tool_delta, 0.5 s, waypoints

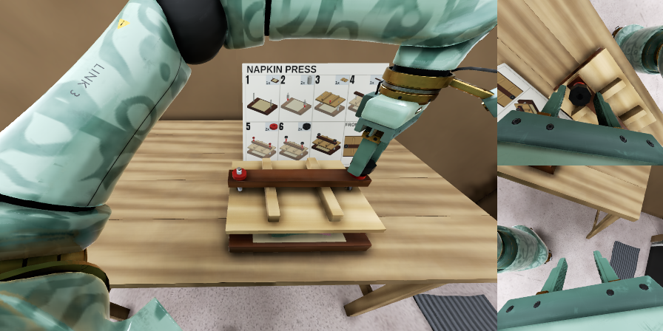R 394 209 -112, -2 91 42, 86 -20 47, 50. L 217 200 238, 0 100 -1, -81 -1 -59, 53. Base. Head 34 41. Camera 358, 0 66 75, 100 0 0

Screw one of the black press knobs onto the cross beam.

R500500500 L500500500500500501494 B500500500 E499500
